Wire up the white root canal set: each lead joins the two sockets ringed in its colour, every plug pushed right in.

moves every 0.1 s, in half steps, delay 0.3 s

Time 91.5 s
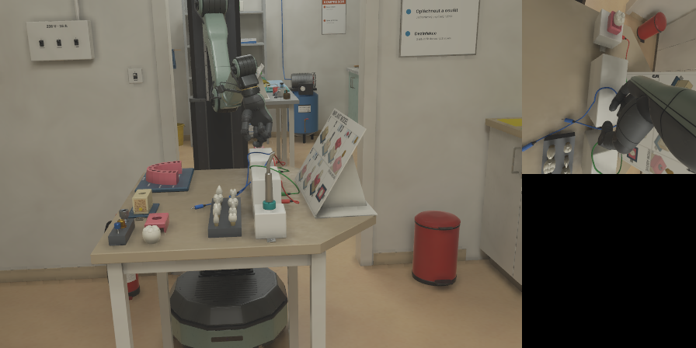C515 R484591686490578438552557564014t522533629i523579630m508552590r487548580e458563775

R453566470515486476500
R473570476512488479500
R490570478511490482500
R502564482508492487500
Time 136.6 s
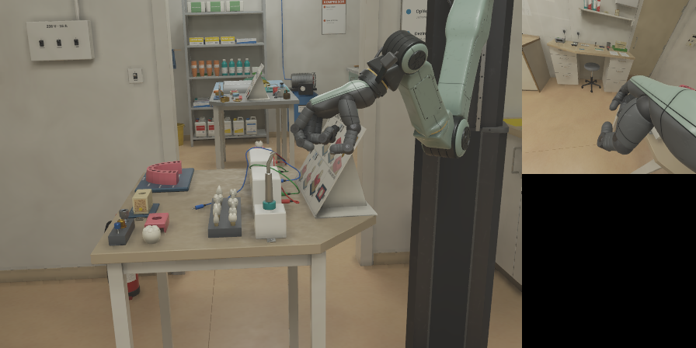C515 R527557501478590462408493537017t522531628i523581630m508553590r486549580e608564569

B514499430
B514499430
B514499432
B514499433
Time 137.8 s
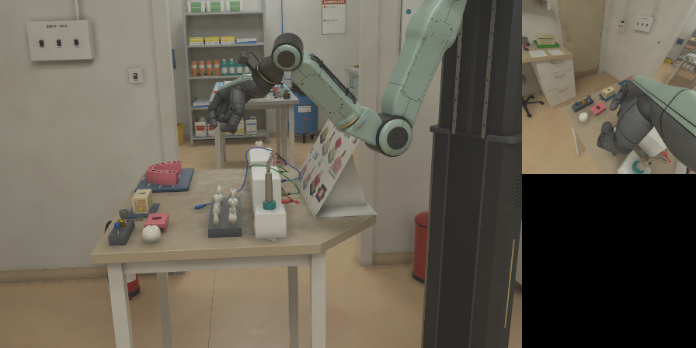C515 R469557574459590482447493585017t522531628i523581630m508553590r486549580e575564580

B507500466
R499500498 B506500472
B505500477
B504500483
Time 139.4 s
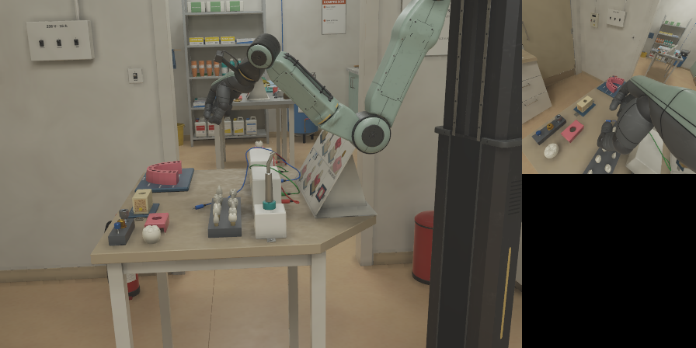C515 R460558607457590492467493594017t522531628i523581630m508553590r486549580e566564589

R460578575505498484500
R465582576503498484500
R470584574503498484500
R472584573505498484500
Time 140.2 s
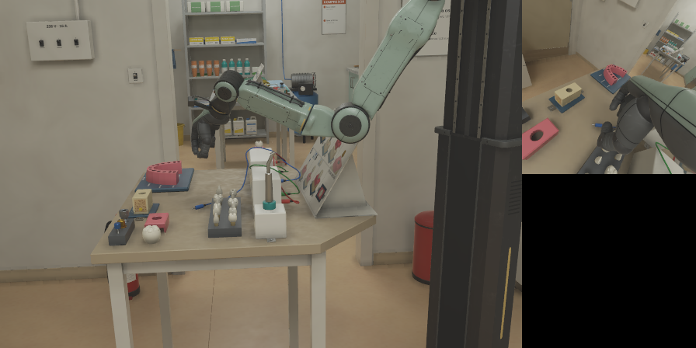C515 R447591636481598494463499593017t522531628i523581630m508553590r486549580e555558599

R502578544504502494500
R505566528503500497500
R503552516503500497500
R501534508504498499500
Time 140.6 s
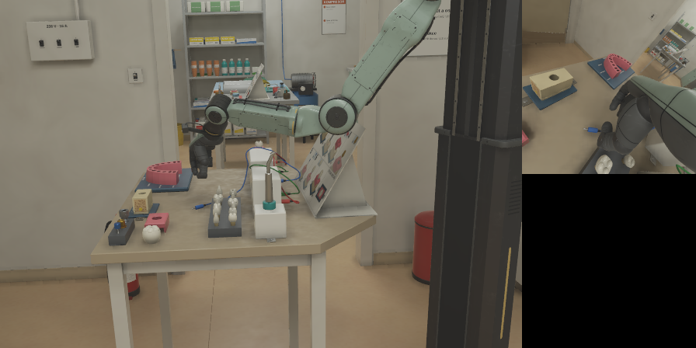C515 R444610651491600495462501592017t522531628i523581630m508553590r486549580e548553605

R501520502
R503510501
hold
hold
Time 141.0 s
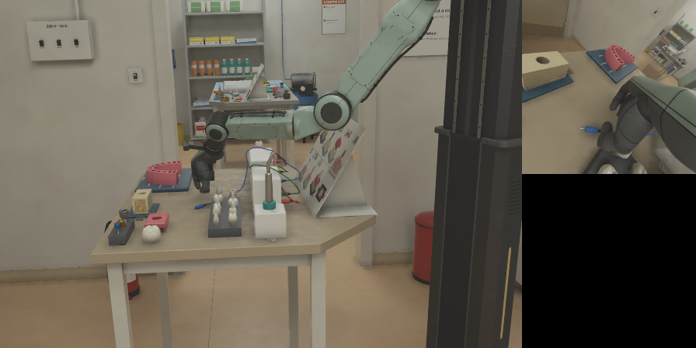C515 R445622655494600497461500592017t522531628i523581630m508553590r486549580e546551607

hold
R497512491500498500500
R494526483500496500500
R493532481500494500500
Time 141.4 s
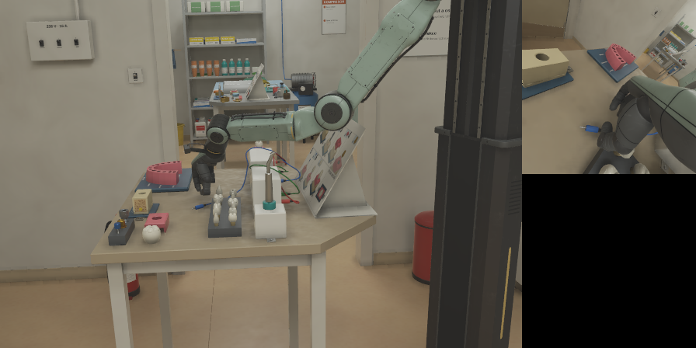C515 R445624655494600497461500592017t522531628i523581630m508553590r486549580e546552607

R495532485
R499530490
R500526494
R501520497
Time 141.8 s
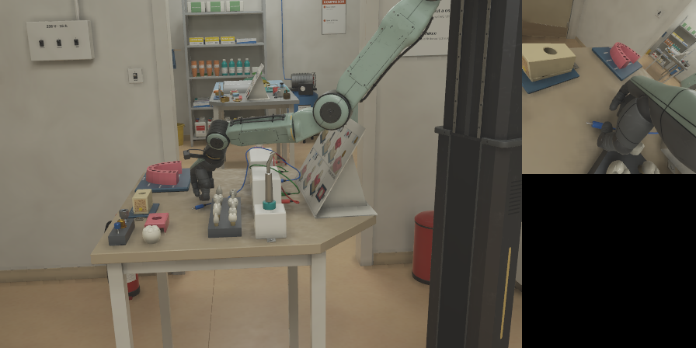C515 R444627653494600497459500591017t522531628i523581630m508553590r486549580e545551607

R502512499
R502506499
hold
hold
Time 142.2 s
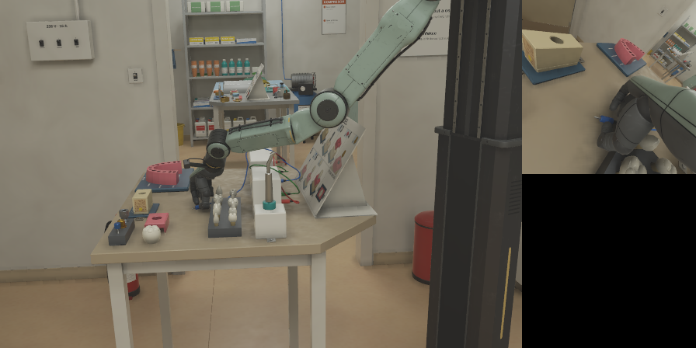C515 R444634651494600497458500591017t522531628i523581630m508553590r486549580e543549607

Rt500503500i500497500
Rt500504500i500496500
Rt500504500i501496500
Rt500503500i500496501
Ri500496501
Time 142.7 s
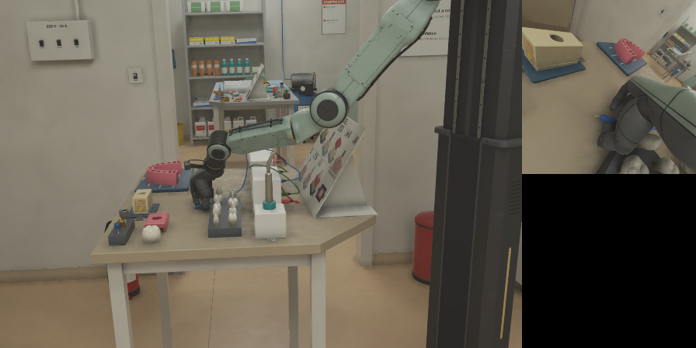C515 R444635651494600497458500591015t522533628i523580630m508553590r486549580e543550607

Rt500502500i500496500
Rt500502500i501495500
Rt500503500i501495500
Rt500503500
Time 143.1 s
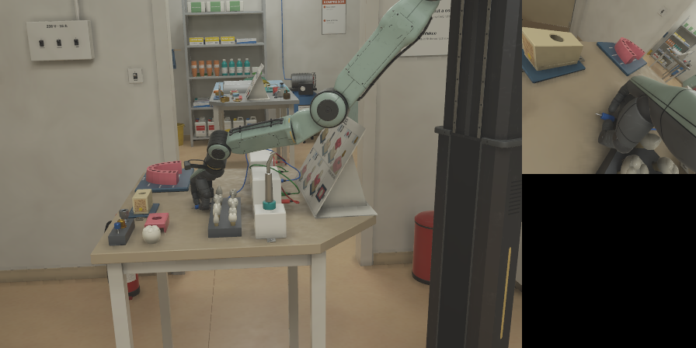C515 R444635651494600497458500591009t522536628i524576630m508553590r486549580e543550607

Ri500496500
Rt500502500i500496500
Rt500499500i499500500
Rt501505498i501496498m500500498r500500498
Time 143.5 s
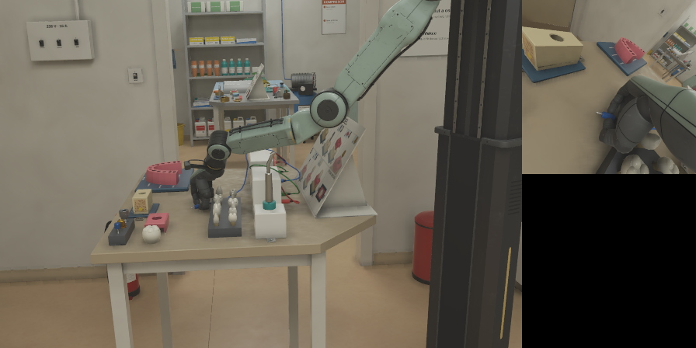C515 R444635651494600497458500591003t522539628i525570630m508553590r486549580e543550607

Rt501511495i502491495m500499496r500500496
Rt502515493i503487493
Rm500500496r500500496
Rt502514494i502486493m500500496r500500497
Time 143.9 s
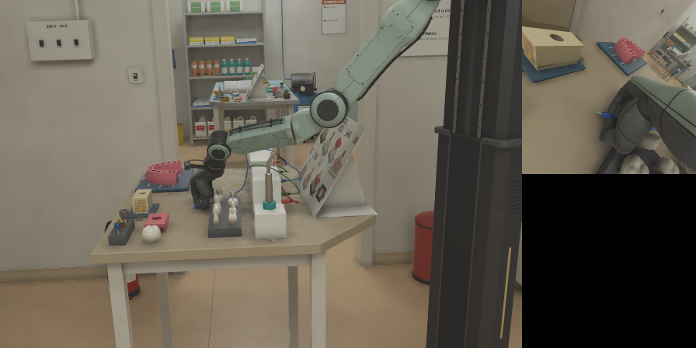C515 R444635651494600497458500591001t523540628i525568630m508553589r486549578e543550607

Rm500500496r500500497
Rm500500496r500501497
Rt502514493m500500496r500501497
R498492501
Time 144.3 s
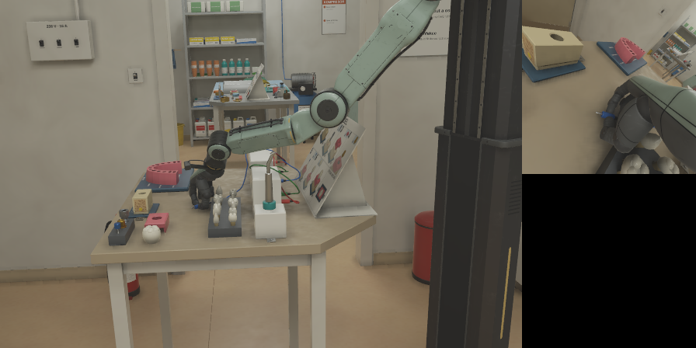C515 R444635651494600497458500591000t523542627i527567630m508552583r486549574e543550607

R496476501501500502500m500500497r500501497
R497458503499500504500
R500442506499500504500i500486492m500501498r500501498
R504426505503504508500
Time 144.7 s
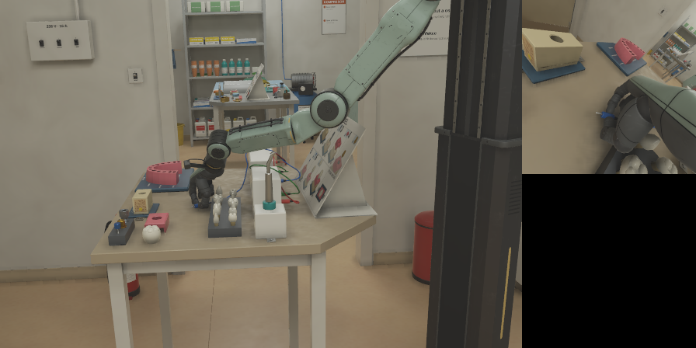C515 R444634651494600497458500591000t522542628i527567630m508552579r486550570e543550607

R512416498505510509500m500502499r500501499
R522410490509512507500
R533406480515518507500
R548410473519522506500
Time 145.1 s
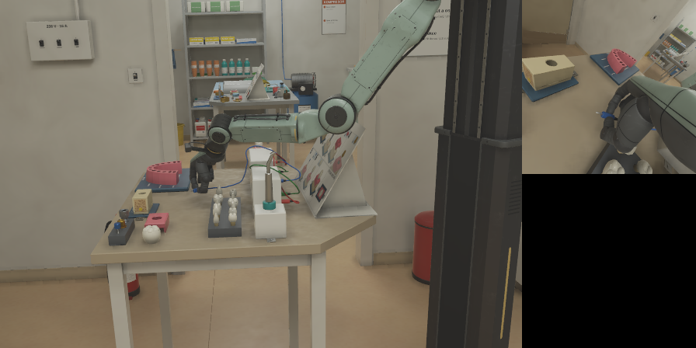C515 R444619652488599499460497592000t522542628i526567630m508553577r486551568e549554606

R565422469517520507500
R581436470513516506500
R591452471508510506500
R598464472503506508500
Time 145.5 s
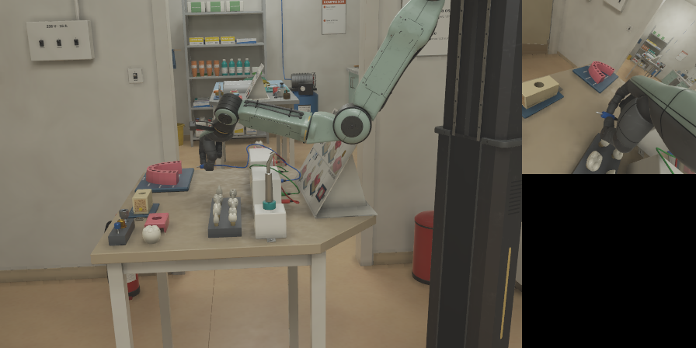C515 R453599648483598512474484595000t522542628i526567630m508554576r486551567e557560600

R602476471498502507500
R603486469494498506500
R602496465493498505500
R600504459493502505500
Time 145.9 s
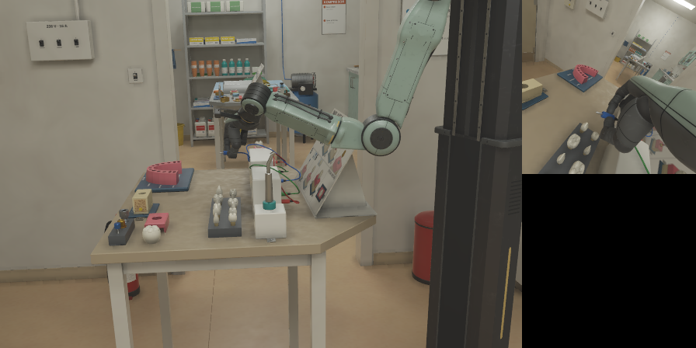C515 R470589642478596518481478596000t522542628i526567630m508554576r486551567e575567594

R597512450492506501500
R589518444493508498500
R573524443496510495500t503514493
R560526447497510492500
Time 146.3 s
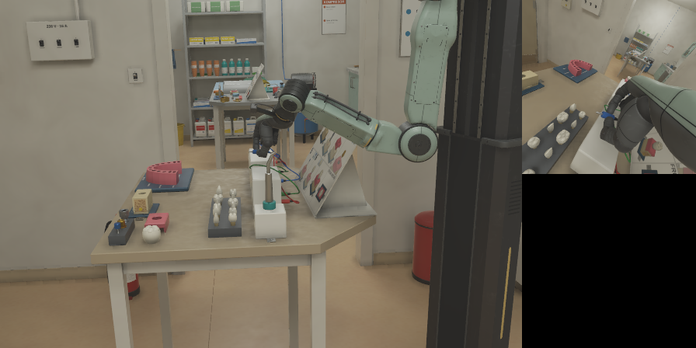C515 R495588632473595513483482597000t522542628i526567630m508554576r486551567e598571591

R546526455497510492500
R530522464497508492500
R519516476498506494500
R510510486
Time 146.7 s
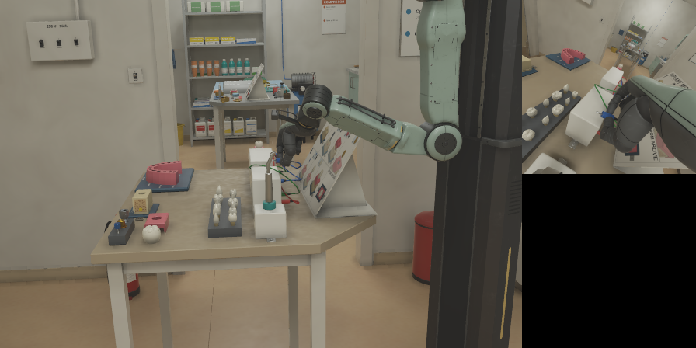C515 R511593620476596512489485598000t523542628i526567630m508554576r486551567e612571592

R504506494
hold
hold
R508512487499504498500
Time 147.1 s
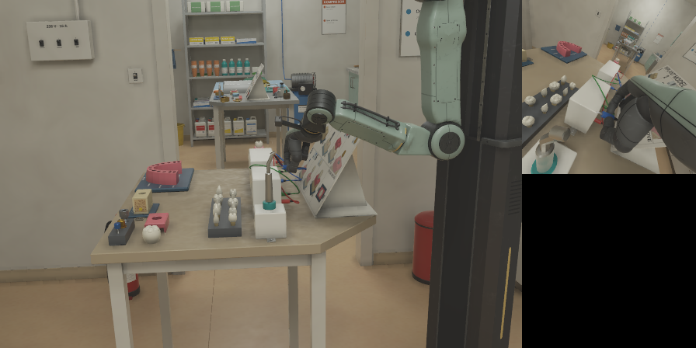C515 R515595616479597512492486599000t523542628i526567630m508554576r486551567e614571593

R519526474499508496500
R526536466501508496500
R531540460500510494500
R530544458500510494500
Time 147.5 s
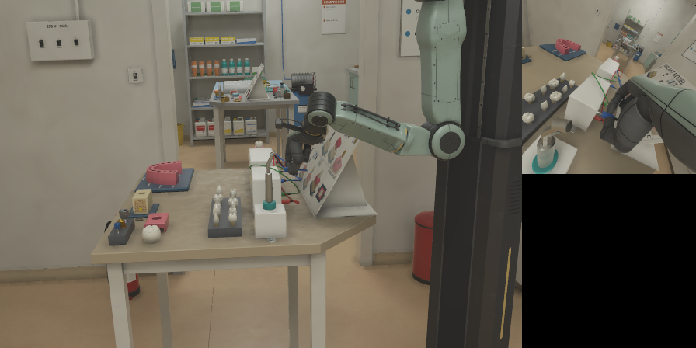C515 R516598614481597512494487599000t523542628i526567630m508554576r486551567e615570593

R528548459501510496500
R524550460499510498500t504514494i502486491
R521552463497508499500
R516550467497506499500
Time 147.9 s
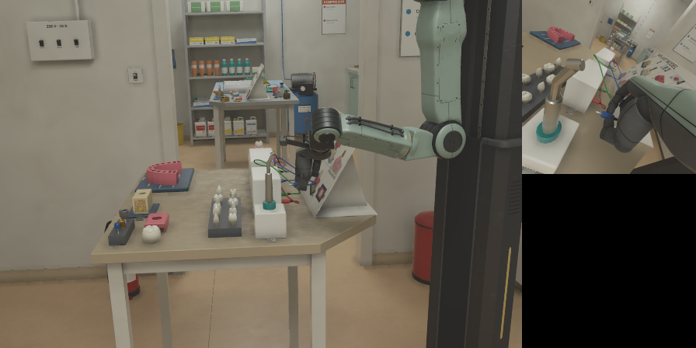C515 R523607605485598514501486599000t523542628i526567630m508554576r486551567e615570595

R513546470498506501500
R509538476
R505530484498502501500
R504520488
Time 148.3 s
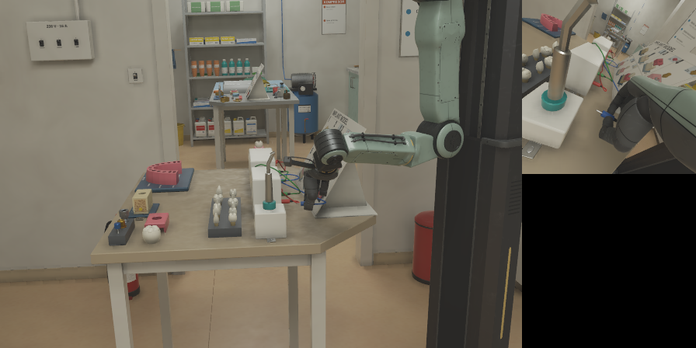C515 R527618597486598515507486599000t524542628i525567630m508554576r486551567e614570596

R504510492499502498500
hold
hold
R500500500
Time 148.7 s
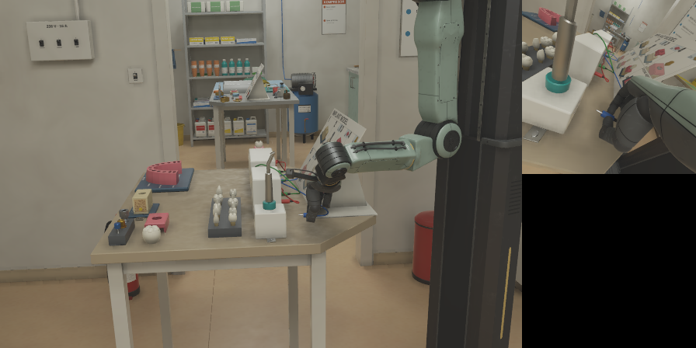C515 R528624594485598515509486599000t525542628i525567630m508554576r486551567e613570596

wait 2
R492502501497494497500
R482504502495490493500t501514494
R473504503497488491500
R471504502497488491500
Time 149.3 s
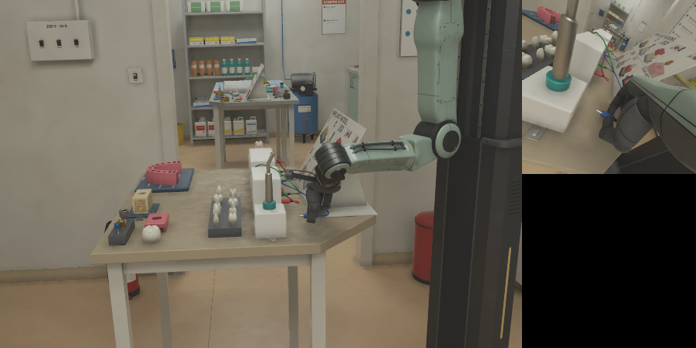C515 R529624593486598515509486599000t525542628i525567630m508554576r486551567e613571596

R475504500498492494500
R481502500499498498500
R491500499
R497498499500500500500
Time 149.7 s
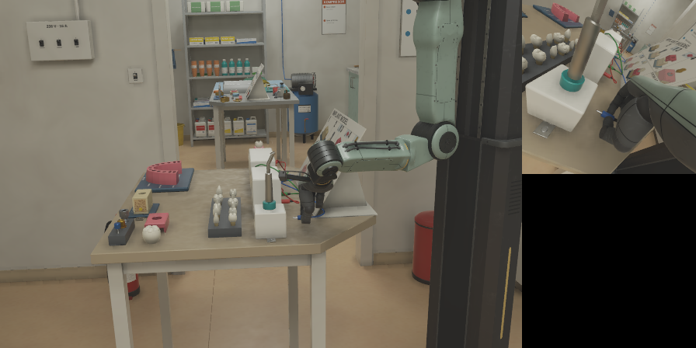C515 R524625593491599512501488599000t524542628i525567630m508554576r486551567e610571594

hold
hold
hold
R497500499
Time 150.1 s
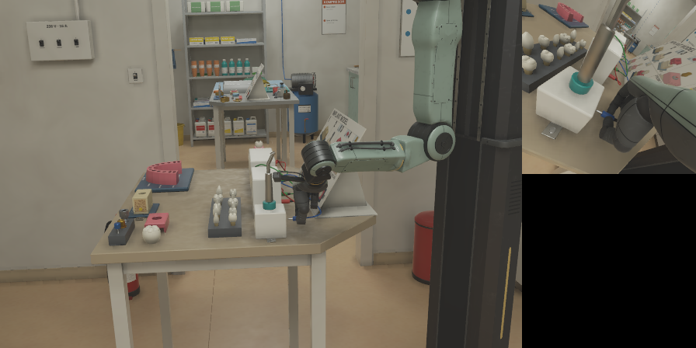C515 R521626593493599511499489599000t524542628i525567630m508554576r486551567e608571593

R494500500
R489500499
R487502500
R487500500
R489500499499500503500
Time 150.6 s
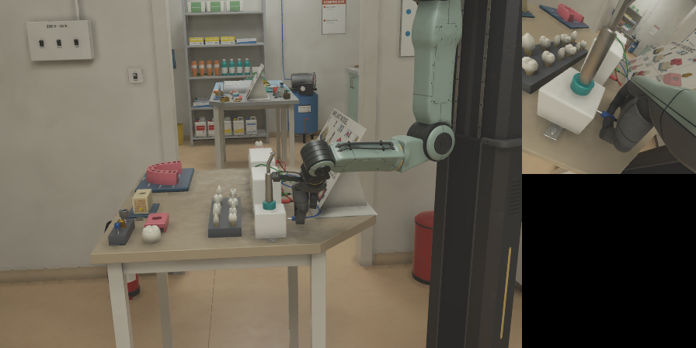C515 R520626593493599511499489599000t524542628i525567630m508554576r486551567e607571593

R493500498
hold
hold
R489500498500502500500t502516492i504483488
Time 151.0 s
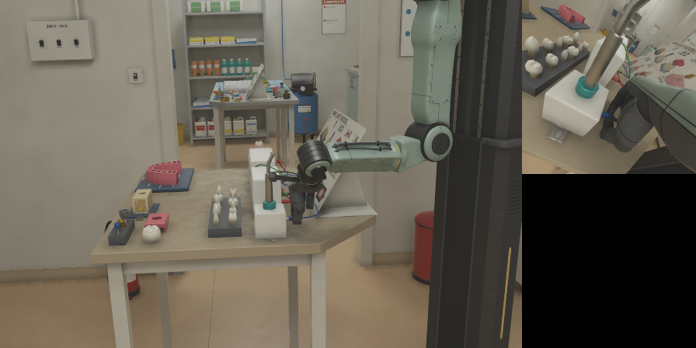C515 R518626593492599510499490599000t523542628i525567630m508554576r486551567e606571592

R484498497500506500500t502520490i504480486
R480498496501508497500t503520489i505479485
R477498495501506497500t503522489i505478485
R477498493500506500500
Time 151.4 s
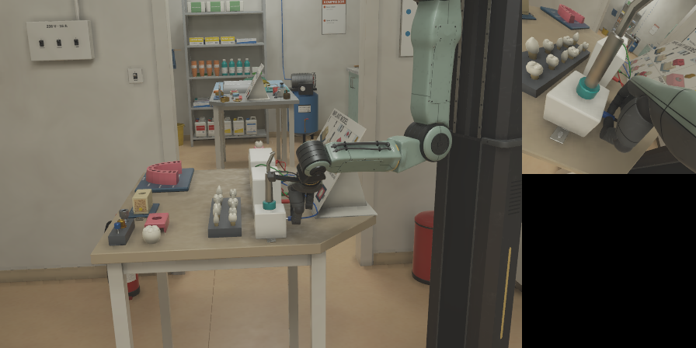C515 R518626593492599510500490599000t523542628i525567630m508554576r486551567e605571592

R477500493500508500500
R480500496501502496500
R483498500498494494500
R481500500499490503500t506521487i505478485
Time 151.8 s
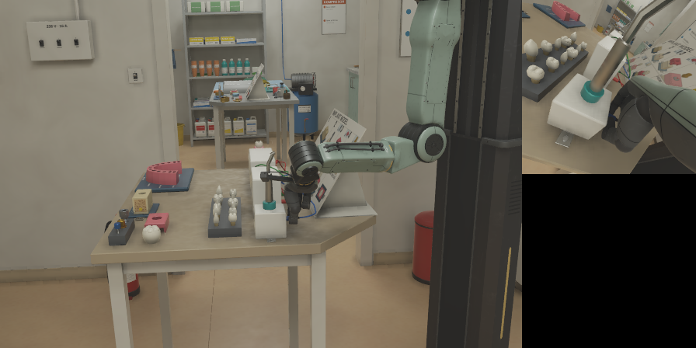C515 R515625593493599511505489599000t520543628i525567631m508554576r486551567e600571590

R481502500499490511500
R481502500499494509500
hold
hold
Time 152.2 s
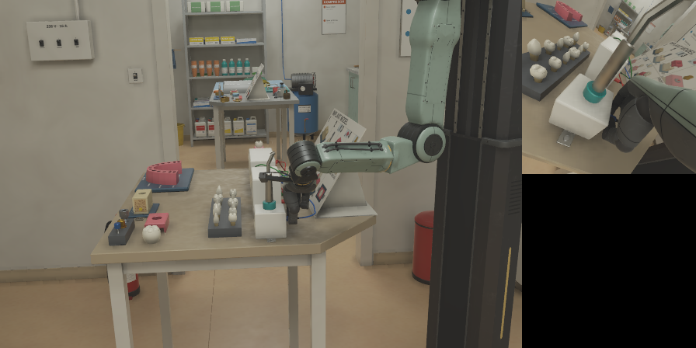C515 R515626593493599511503489599000t519544628i525567631m508554576r486551567e600571589

R491500499t503511495i502488494
R500500500t501500500i500499500
R503500501499498498500t500499500i500501500
R504502499
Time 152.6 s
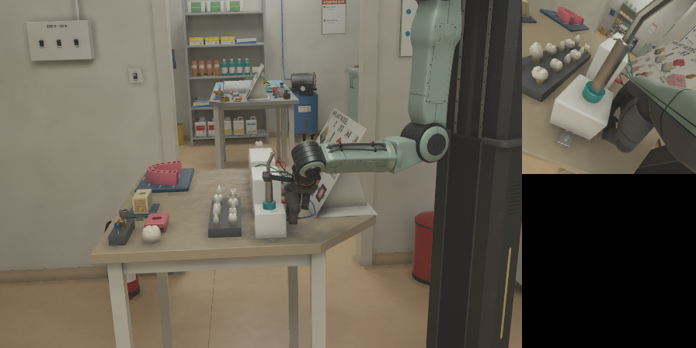C515 R515626593490599511502489599000t519543628i525567631m508554576r486551567e602571590

R506502498500496500500t500500499
R506498500t500499500i500501500
R508482499501496502500t500495500i499505499m500500501r500500501
R509464495499496503500t501490501i498511499m500499506r500498506
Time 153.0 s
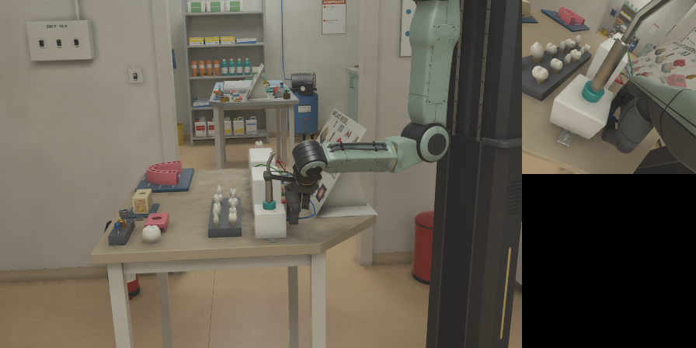C515 R515626593490599510500490599001t520542628i524569631m508554576r486551567e603571591

R515450482499490504500t502489501i499511499m500498509r500497508
R522440471500484506500t502494501i499507500m500498509r500497508
R527440461500478506500t502499500m500500507r500499506
R527446457498474507500t501501500r500500504
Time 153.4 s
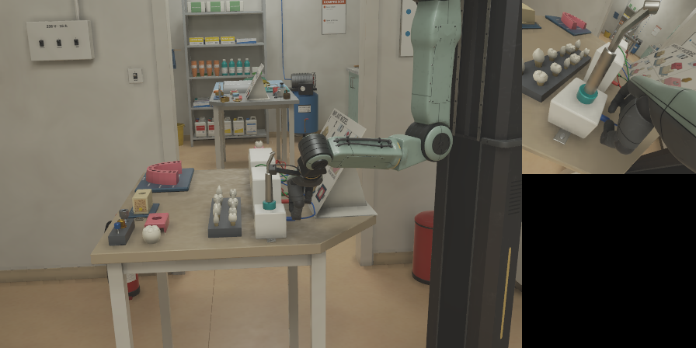C515 R516621592489599510498490599008t520537628i524574630m508554578r486551569e606571592

R524456460498478507500m500500503
R519466468499482504500
R510478480499488503500m500500501r500500501
R506486487498492501500
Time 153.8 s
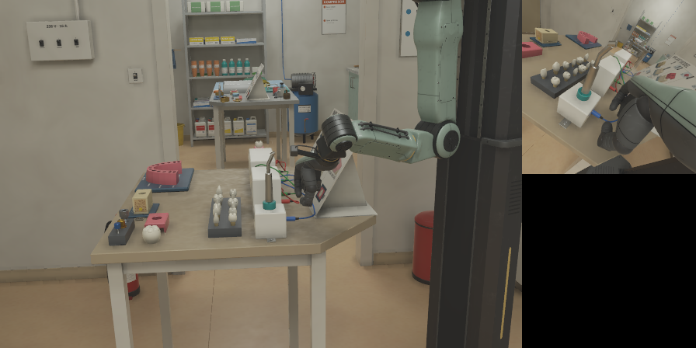C515 R522607583481598507480489597016t522532629i523581630m508553588r486548579e612571597

hold
hold
R500500500
hold
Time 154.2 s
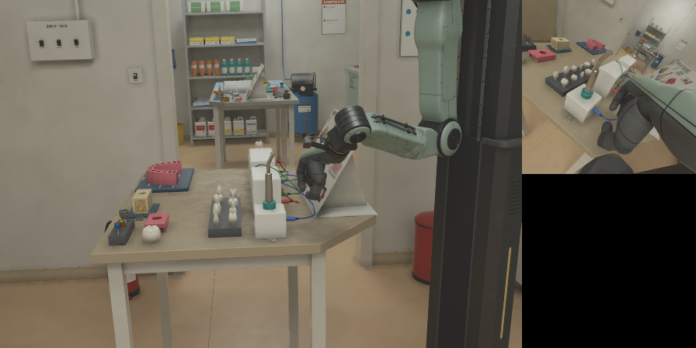C515 R524603579479598505473489596016t522532629i523581630m508552590r486548580e615570600

hold
hold
hold
hold
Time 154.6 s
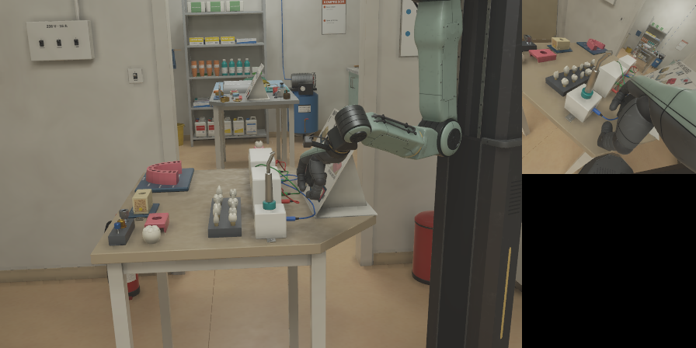C515 R524603578479598504472490596016t522532629i523581630m508552590r486548580e615570600

hold
hold
hold
hold
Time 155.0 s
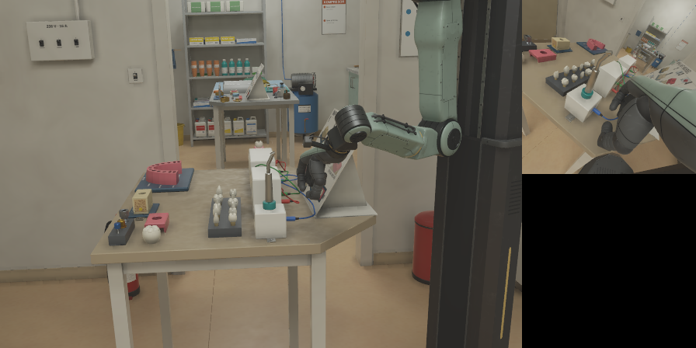C515 R524603578479598504473490596016t522532629i523581630m508552590r486548580e615570600

done
